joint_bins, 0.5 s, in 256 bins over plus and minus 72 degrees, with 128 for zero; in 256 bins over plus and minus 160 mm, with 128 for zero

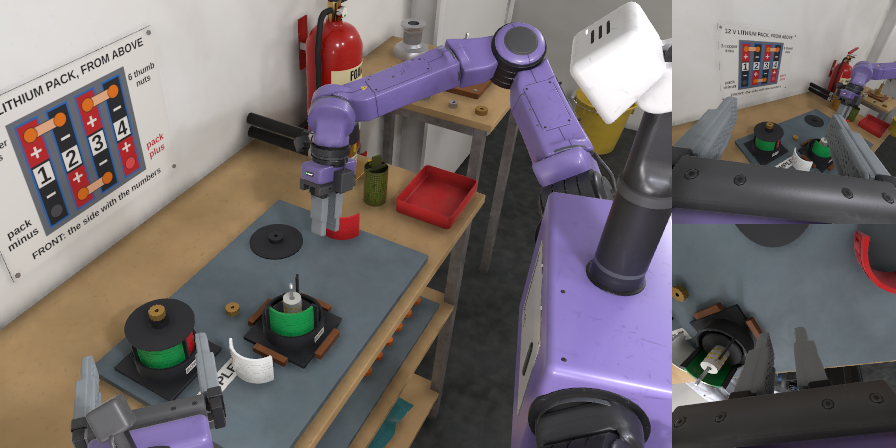R joints 144 51 37 105 111 81 36, 485 -230 121, -1 29 -96, -48 -84 -25, 24. L joints 139 90 65 105 -6 -58 140, 507 304 365, 52 -85 -7, -85 -52 -1, 94. Torso joints 671. Base. Camera 234 631 849, 20 -75 -63, -97 -26 0

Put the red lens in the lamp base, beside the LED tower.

135 129 119 129 116 134 92 65 128 128 128 128 128 128 128 255 128 128 128 128
